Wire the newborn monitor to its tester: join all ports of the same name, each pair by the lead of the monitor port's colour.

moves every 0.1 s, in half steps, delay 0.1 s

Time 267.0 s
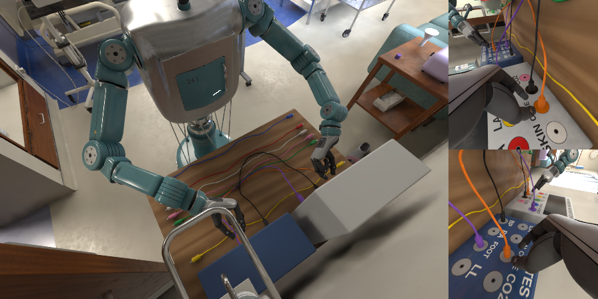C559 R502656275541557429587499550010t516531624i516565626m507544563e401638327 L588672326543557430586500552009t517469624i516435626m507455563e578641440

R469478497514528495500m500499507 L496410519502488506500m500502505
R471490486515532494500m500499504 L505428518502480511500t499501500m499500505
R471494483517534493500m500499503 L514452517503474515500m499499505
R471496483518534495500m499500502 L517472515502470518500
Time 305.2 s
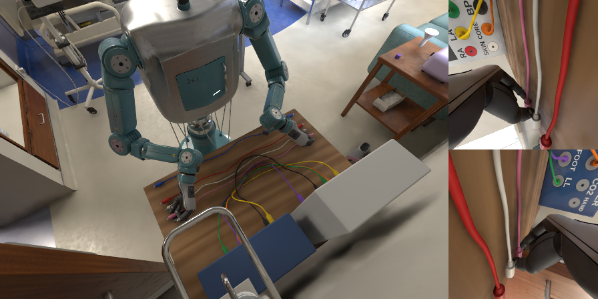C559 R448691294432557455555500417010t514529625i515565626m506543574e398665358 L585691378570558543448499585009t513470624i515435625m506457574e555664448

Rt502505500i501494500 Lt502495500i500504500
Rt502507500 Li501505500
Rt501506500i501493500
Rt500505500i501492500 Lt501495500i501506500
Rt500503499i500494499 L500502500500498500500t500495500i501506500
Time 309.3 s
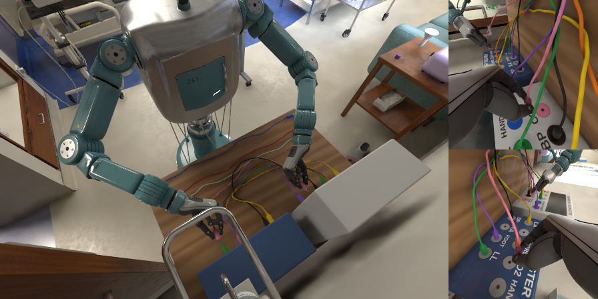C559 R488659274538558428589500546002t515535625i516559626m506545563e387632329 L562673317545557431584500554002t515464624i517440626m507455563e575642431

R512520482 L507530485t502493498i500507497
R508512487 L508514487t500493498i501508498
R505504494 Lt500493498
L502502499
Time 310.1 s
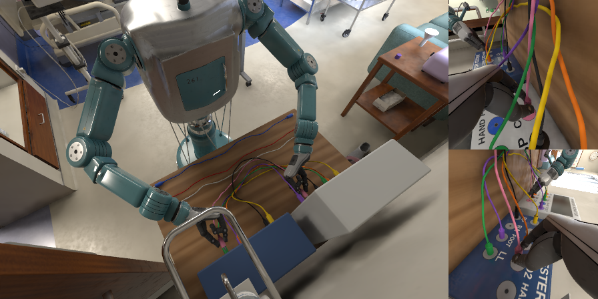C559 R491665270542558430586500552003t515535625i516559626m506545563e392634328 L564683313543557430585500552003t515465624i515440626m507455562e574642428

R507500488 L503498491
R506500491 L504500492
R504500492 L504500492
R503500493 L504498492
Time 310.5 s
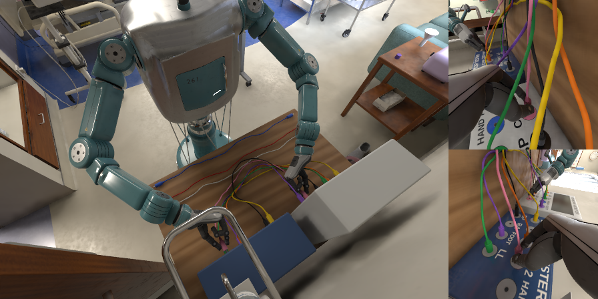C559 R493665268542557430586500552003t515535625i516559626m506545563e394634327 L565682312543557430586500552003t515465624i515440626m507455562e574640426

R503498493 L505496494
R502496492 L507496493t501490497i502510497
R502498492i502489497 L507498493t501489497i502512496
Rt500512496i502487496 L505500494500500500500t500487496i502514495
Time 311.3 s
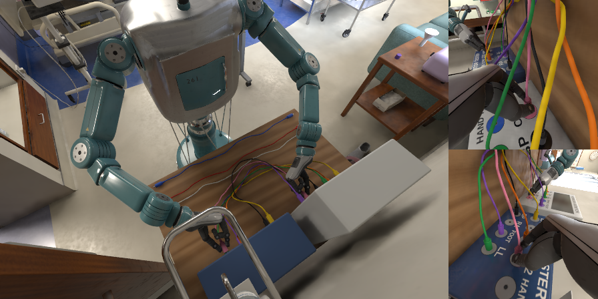C559 R493664266542558430586500552002t516535625i516559626m506545563e395634327 L566682311542558430586500551002t516465624i516441625m507455562e574639425

Rt505542477i509460476 L511500495t504460478i508539477
R502500489i509459475m500501500 L512500492i507539476
R503500486m500500499 L513500491
R504500485497500499500 L512500489m500500499
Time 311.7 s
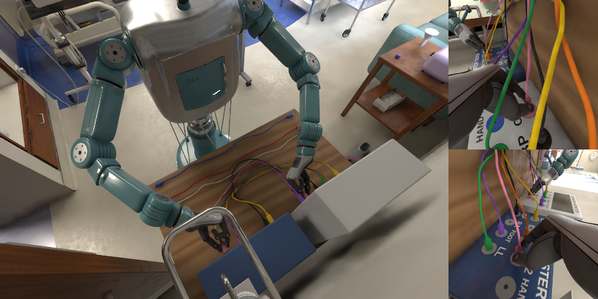C559 R493664266543558430585500552001t516536624i516559626m507545564e396634326 L566682311542558430586500551000t516463624i516441625m507455563e574639425

R503500483i509459474 L512500489
hold
hold
L512498492
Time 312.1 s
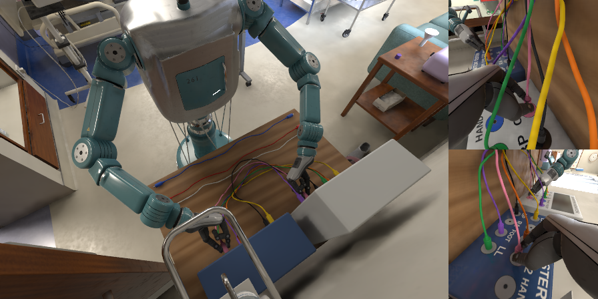C559 R493664266543557430585500553000t516537624i516559626m507545563e396634326 L566682310542558430586500551000t516463624i516440625m507455562e574638424

hold
hold
R501500484 L515500490
R502500482 L515498487
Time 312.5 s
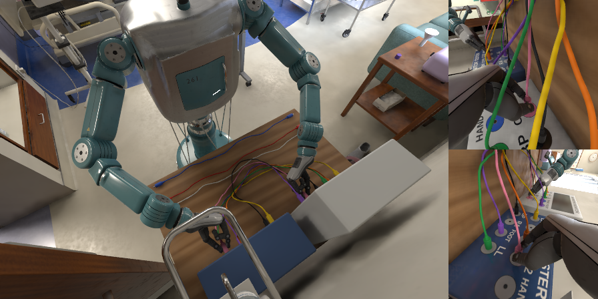C559 R493664266543557430585500553000t516537624i516559626m507545563e396634326 L566682310542558430586500551000t516463624i516440625m507455562e574638424

R504498478 L519498485
R505498475 L520498484
R506498474 L521498481
R507500471 L524498479
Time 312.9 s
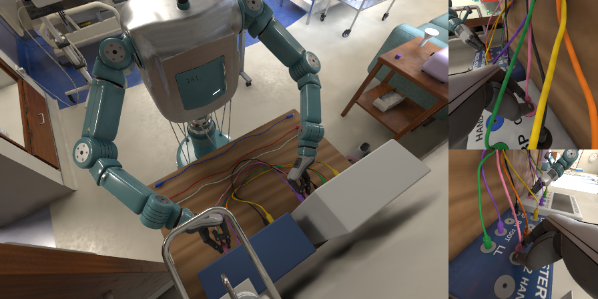C559 R494664265543558431585500553000t516537624i516559626m507545563e397634326 L567682310541558430586500551000t517463624i516440625m507455562e574638423

hold
hold
hold
hold
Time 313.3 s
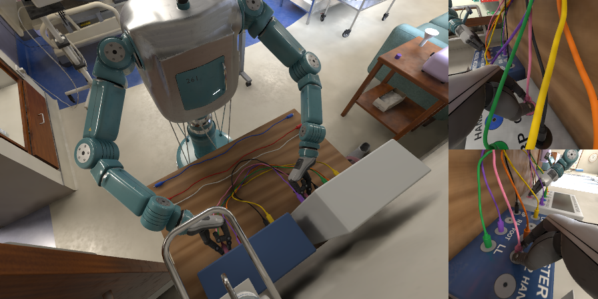C559 R494664264543558431585500553000t517537624i516559626m507545563e399634326 L567682309541558430586500550000t517463624i516440625m507455562e574637422

R501498484t502524490i504475489 L513498491t502477490i504524490e503492498
R500498493t500502499i500497499 L507498495t500498499i500502499
R499500496t500499500i500501500e491492497 L503500498t500501500i500499500
R500500500t500498500i499501500e493494497 L502500499t500501500i500499500
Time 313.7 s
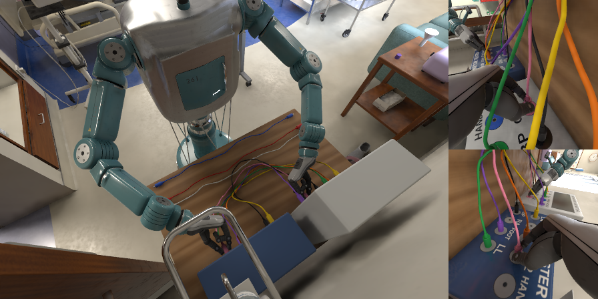C559 R494664264543557430585500553001t517536624i517560626m507545563e398634326 L567682309541558430586500551001t517464624i516440625m507455562e575637423

R498500501t500498500i500501500 L500500500t500501500i500499500
R498498504t500498500i500502500 L497496502t500502500i500498500
R496484508t499494500i499505499m500500502 L496482508t499506500i500496500m500500502
R491468516t499495500m500499507 L492464513t498507500m500501507
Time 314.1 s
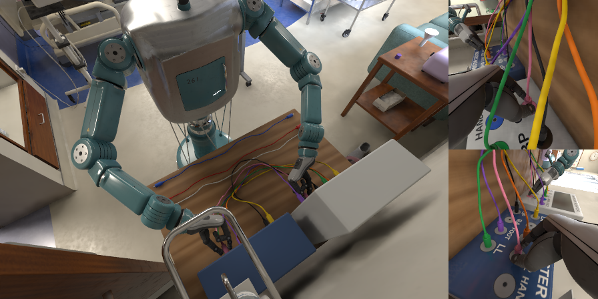C559 R494664264543557430585500552006t517533624i516563626m507545563e396633326 L567682309542557430586500552005t517466624i516437626m507455562e575637424

R484452526500502500500i499502499m500500506 L490440517t498505500i499499500m500501506
R477448533500508500500t499499500i500499500m500500503 L489424522t498501500m500500505
R471464532500518500500m500498504 L492410527498496501500m500500502
R470486528501528497500m500498504 L495412532498488501500m500500502
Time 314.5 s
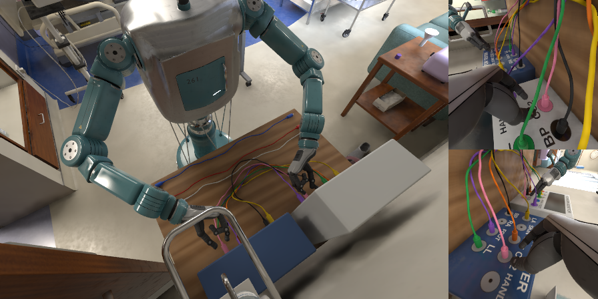C559 R491655269541557429587500550012t516529624i515566625m507544568e390629326 L565670313542557430586500552012t515472624i515434626m507456568e578636428

R473498524499532496500 L504434541498478501500m500500502
R473500521499534496500m500500502 L513460547498470501500
R472502519499534496500m500501502 L519480550497464499500m499500502
R472504516498536497500 L519490550497462499500m499500502
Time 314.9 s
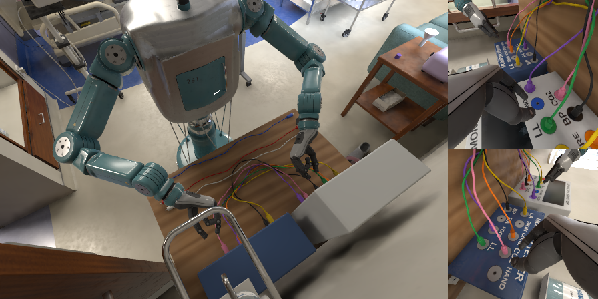C559 R485653274528556422594499533010t516529624i516565626m507542572e383632330 L565656320550557434579501561011t515471624i515435626m507456570e580636435

R474506515498536497500 L520496547496462501500m500500502
R474504515498534497500 L522498546496462501500m500500502
R474506515498534497500 L521502544497464499500m500500502
R476506514499534498500 L521504544497464499500
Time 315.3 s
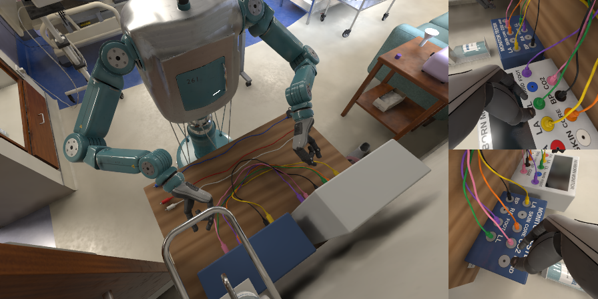C559 R478654278509555417600496508010t516529624i516565626m507543574e383640336 L570654331565556449560503580011t515471624i515435626m506456572e577642441

R476508514499536498500 L522506546497462499500
R474508515498536497500 L522508546497462499500
R474510518498534497500 L519508545496464501500
R474510518499534498500 L517510546497464499500
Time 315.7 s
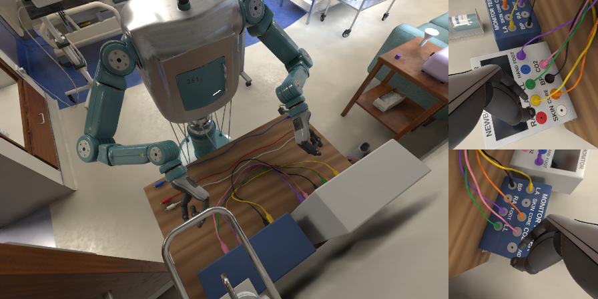C559 R471656281486554417598494480010t516529624i516565626m507543574e387648340 L576655343578555469533505594010t515471624i515435626m506457574e573648444

R474510518499534498500 L517512546497462499500
R473512521501534497500e526524516 L517512546497462499500
R473514524501534497500 L514514549498464501500
R471516525500534500500 L512516550500464500500
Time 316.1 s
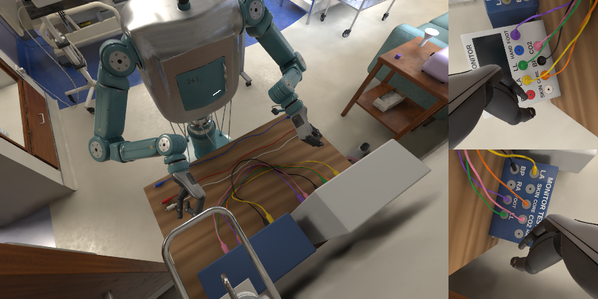C559 R465658285467554423590492456010t516529624i516565626m507543574e391654345 L580658354583554490507508599010t515471624i515435626m506457574e569653446

R470520528501534502500 L508520550500464500500
R469526533503536501500 L503524554501462502500
R467534540506536501500 L494532558502462503500
R465540548507534503500 L484540562505464504500e473520506
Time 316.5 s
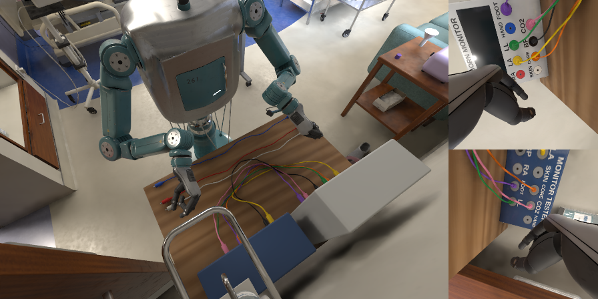C559 R457662292449555434576492435010t516529624i516565626m507543574e396659350 L582662366582555512480508598010t515471624i515435626m506457574e564657447

R464548556508530504500 L472550565508468504500e459530514
R463554559508526504500e507534563 L465556565509470506500e431544523
R468554553507520503500e508538582 L464558556506476505500e417548530
R474550544504516502500e507532585 L471552546505482504500e422538534
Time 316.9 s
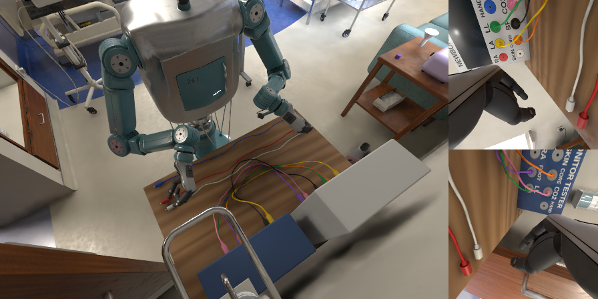C559 R449672304435557450560497420010t516529624i516565626m507543574e398665359 L576672380575557533457503590010t515471624i515435626m506457574e555664450

R481540532504510502500e503522568 L479542534504490502500e435526532
R487530521e498510543 L486532522503496501500e450516527
R494516509 L492518510e474508515
L499506503e492504506
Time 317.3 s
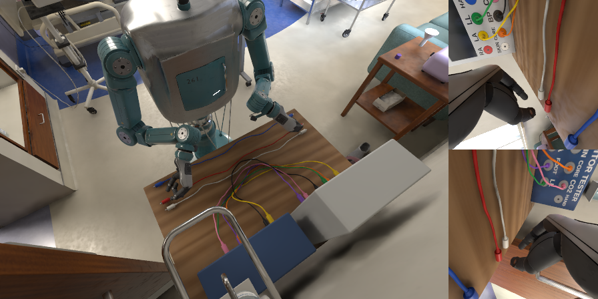C559 R445681311431558457553500415010t516529624i516565626m507543574e399670374 L571681388570558541449500586010t515471624i515435626m506457574e540670457

hold
hold
R490512492 L509512506
R479528487500502500500 L519526514500498500500
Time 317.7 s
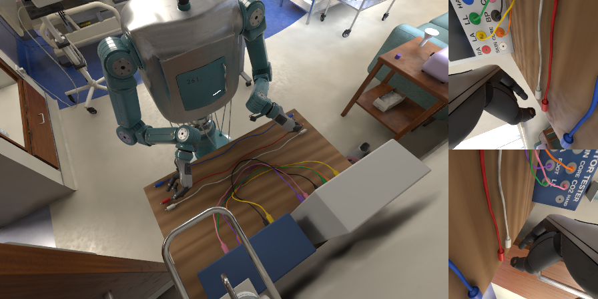C559 R444682312431558457553500415010t516529624i516565626m507543574e399671374 L571682389571557542449500586010t515471624i515435626m506457574e539670458

R475538485 L521538517
R477540487 L520540515
R486532490 L514534510
R493524497 L505522504
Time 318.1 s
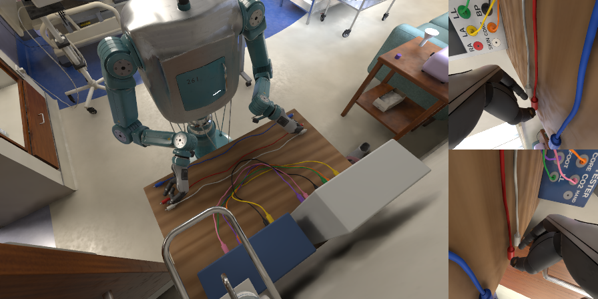C559 R440689309430557457552500415010t516529624i516565626m507543574e394670375 L575689392570557542449500586010t515471624i515435626m506457574e540670463

L501512502
R497512499501500502500 L500508500
R499508496i500503500
Li500499500
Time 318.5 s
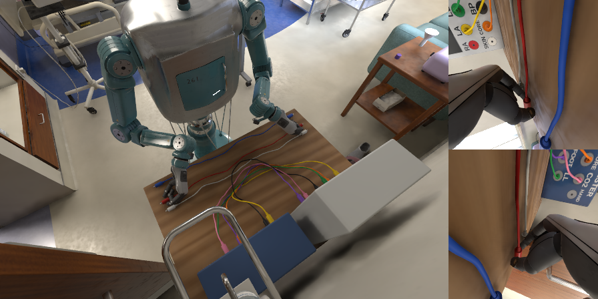C559 R439692309430557457552499415010t515529624i515564625m507543574e393669376 L576692392570557542449500586010t514471624i515436625m506457574e540669464

Lt501500501
hold
hold
Ri499501501
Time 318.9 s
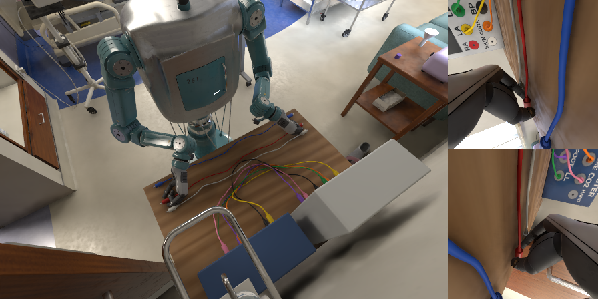C559 R439692308430557457552500415011t515528624i515564625m507543574e393669376 L576692392570557542449500586010t514471625i515436625m506456574e540669464

Rt501501500 Lt502501500i500499500
Rt501505500i500497500 Lt501494499i500504500
Ri501493500
Rt501505500 Lt501494500i501505500
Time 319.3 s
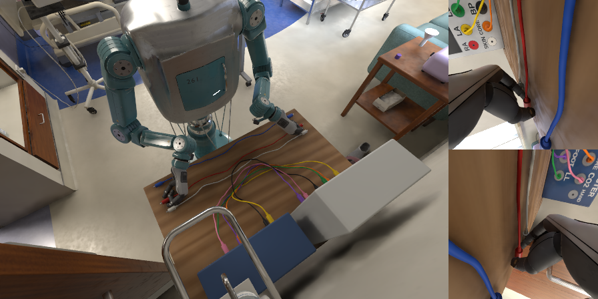C559 R439692308430557457552500415010t515529624i515565626m507543574e393669376 L576692392570557542449500586010t514471625i515436625m506456574e540669464

Rt501505500i501494500 L500502500t501496500i501506500
Rt500505500i501493500 Lt501496500i501507500
Rt501504499i501493498 Lt501498499i501504499
Rt501510496i502487495m500500498 Lt501492497i502509496m500500499
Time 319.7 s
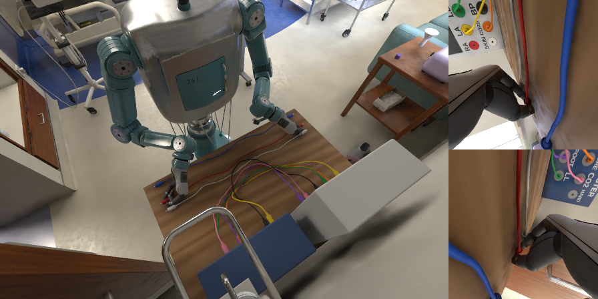C559 R439691308430557457552500415004t515533625i515560627m507543574e393669376 L576692392570557542449500586003t515466625i515439627m506456574e540669464

Rt502516494i503482492m500500497 Lt502486495i503515494m500500497
Rt502517494 Lt502483494i503518493
Rt502518494i503483493m500500497 Lm500500497
Rm500500497 Lm500500497
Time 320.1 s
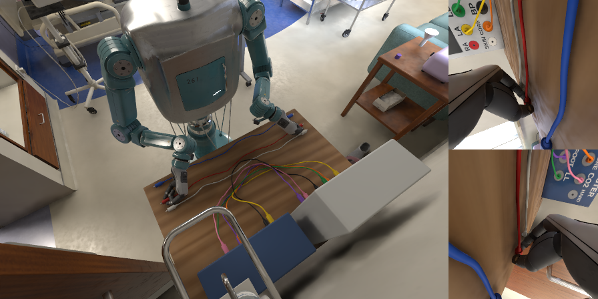C559 R439691308430557457552500415002t515534624i516558625m507543571e393669376 L576692392570557542449500586001t515464624i516440625m506456572e540669464

Rt502517494m500500497 Lm500500497
R502494499500498500500m500500497 L499496498m500500497
R507476495500496500500 L500480493500504500500
R517454489500490500500t501513496i502487496m500500497 L502458482500510500500t502486495i503515494m500500497
R529436478500482500500t501507498i501492498m500500497 L506440469500516500500t501491498i502510497m500500497
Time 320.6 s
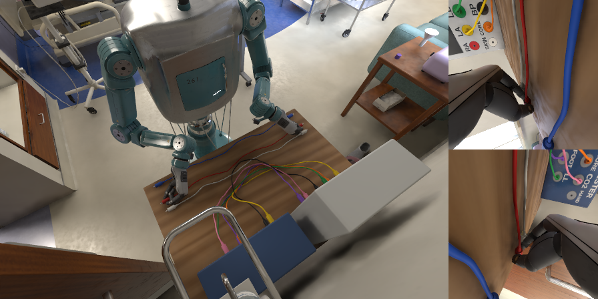C559 R439691308430557456553500415002t515534624i516558625m507543568e393669375 L576691392570557542449500586001t515464624i516440625m506456568e541669463

R540428470500474500500t501508498e512488453 L508430456500522500500t500494498i501508498m500500497e535490469
R551424461500468500500m500501498e515484441 L511428442500528500500m500500497
R558426458500464500500t501508498 L512430433500532500500t501493498m500499498
R563434457500462500500i502490497m500501498 L514436432498534501500m500499498
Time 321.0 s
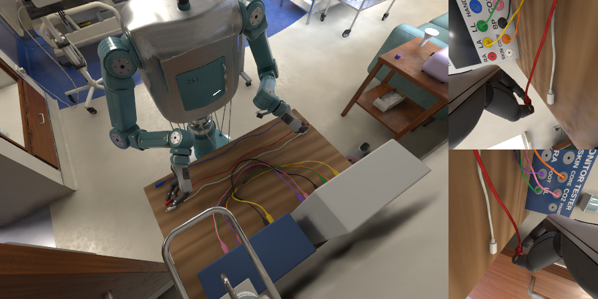C559 R448675302439557445568500426003t515534624i516559626m507544564e395667366 L578676382576557530464500593002t515465624i516440626m506456565e547667457

R563444464500462500500t501511497i502489496 L515444437498536501500t501491497i501509497
R563454471500462500500t501513496i502487495 L515454444500536500500t501489497i502510497
R560464478500460500500t501509497i501492497 L517464450500536500500t501487496i502512496
R561472483499460498500i501492497 L516472455500536500500t501488496
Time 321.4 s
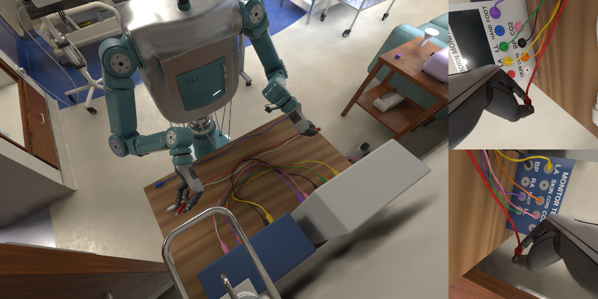C559 R460664294454557432583500445003t515533624i516558626m507545563e400663355 L581665369581558512485500599003t515465624i516440625m506455563e555664450

R563476489501462497500t502511497i502490497 L517476462500536500500
R562480491502462499500t501509497i501491497 L518480466500538500500t501492498i501508498
R562482494500460500500t502511497i502489497 L519484468498536501500t501491497i501509497
R561486497500460500500t501512497i502487496 L518488470498536501500t501489497i501511497
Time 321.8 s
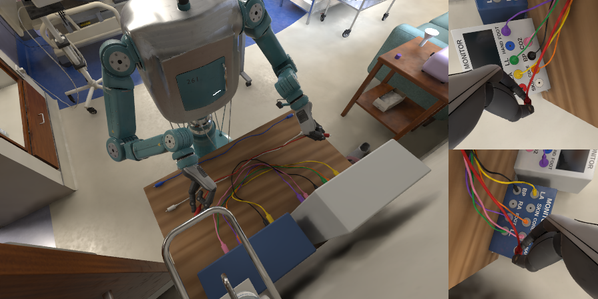C559 R476657290478557421596500474003t515534624i516559626m507545563e401659348 L585659358581557488515499599002t515465624i516440626m506455563e564658451

R559490498500460500500t502514496i503485495 L518490473500536500500t501491497i501509497
R559492498500462500500t502516495i503484494 L519492478500536500500t501489497i502511497
R559494498502462499500t502517494i503482493 L519494478498536501500t501491498i502509497
R560500500502460499500t502516495i502484494 L519494478498538501500t501492498
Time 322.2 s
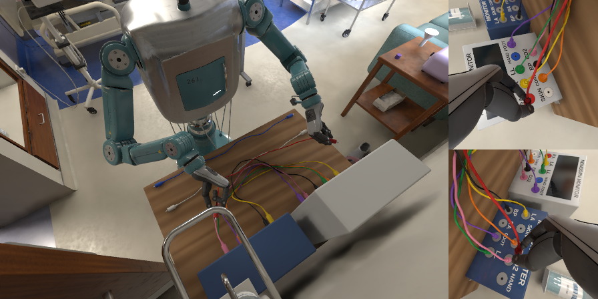C559 R490655289501557418600501502003t515534624i517558626m507545563e403655342 L588657351575558467540500592002t515465624i515440626m506455563e572650455

R559506498500460500500t502516494i501483493 L519498478500538500500t501493498i501508497
R560516495500460500500t502517494 L519500475500536500500t501491497i501509497
R556534493502462499500 L519502475500536500500t501492497i501508497
R546562490502466499500 L520504476501536502500
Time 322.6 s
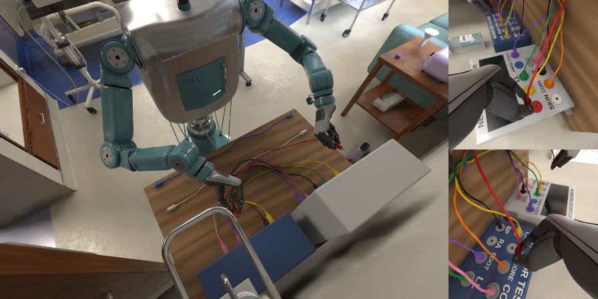C559 R502655289522557421596501527002t515534624i516558626m507545563e405650336 L591656346565557450561500579003t515465624i516440625m506455563e580640458

R534580489500472500500 L520510476501534502500
R519586489499482498500 L520520476498530501500i501508498
R509580489499490498500 L516530477498526501500i501507498
R507566488500494500500t502513496i502487496 L514534478498518501500
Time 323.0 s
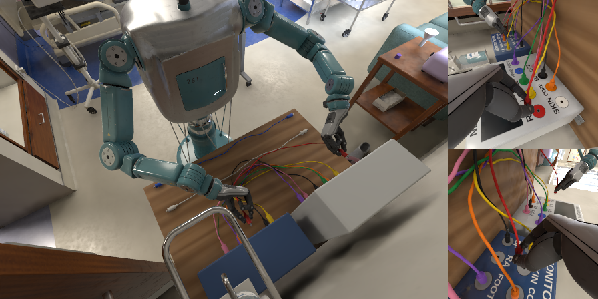C559 R512671287540557428587500549002t515534624i516558626m507545563e407648334 L596658340549558435580500560003t515465624i516440625m506455563e584633455

R507546485t501508498i501492498 L511532478500512500500t501493498
R510528486500498500500 L509522482
R509514489i502490497 L507510485
R504506495 L503504493
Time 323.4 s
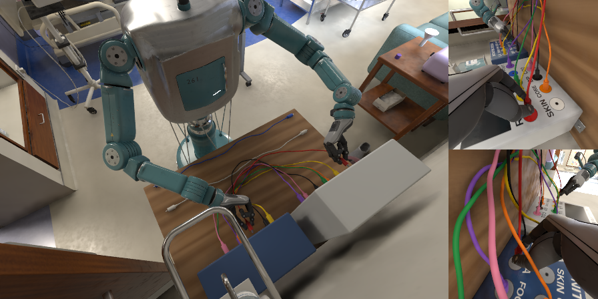C559 R514682284542557430586500551003t515534624i516559626m507545562e410648334 L598664335543557430585501552003t515465624i516440625m506455563e582636449

hold
hold
hold
R502500496 L503502498499502498500
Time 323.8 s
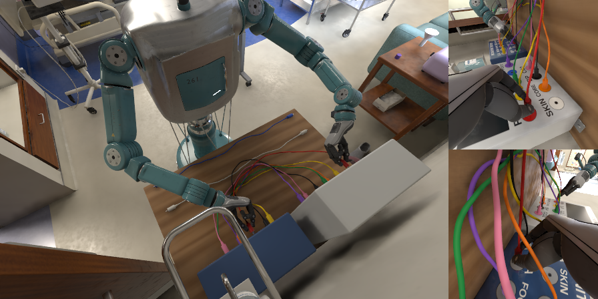C559 R515682283542557430586500551003t515533624i516558626m507545562e410648334 L599665334543557430585501552003t515465624i516440625m506455563e582637447

R504498492501498502500 L505502494
R506498491 L506500491502502499500
R506498491 L505498489
R504502492 L504498492500500500500
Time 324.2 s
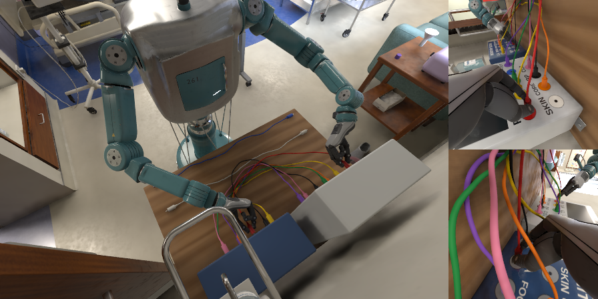C559 R515682282542558430585500552003t515533624i516558626m507545562e412647333 L600665333542557430586500551003t515465624i516440625m506455563e582637446

R504500492 L504500495
R504500492 L505498494
R503498491 L507498493t501492498i501508498
Rt500511497i501488496 L507498493t501490497i501510497
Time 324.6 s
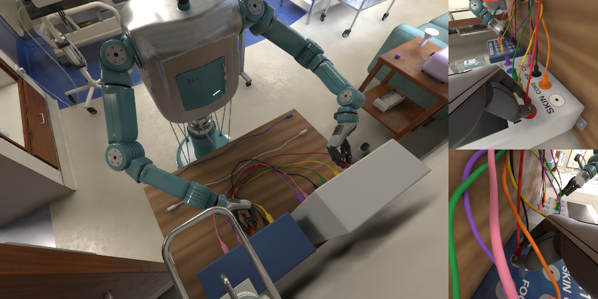C559 R516682281542558430585500552003t516533625i516558626m507545562e413646332 L600665332542557430586500551003t516465624i516440625m506455563e582637444

Rt500513496i501487495 Lt500489496i501512496
Rt500514496i502485495 Lt500487496i501514495
Rt501516495i503484494 Lt500486496i502515495
Rt501521492i504478491m500500501 Lt501480493i504521492
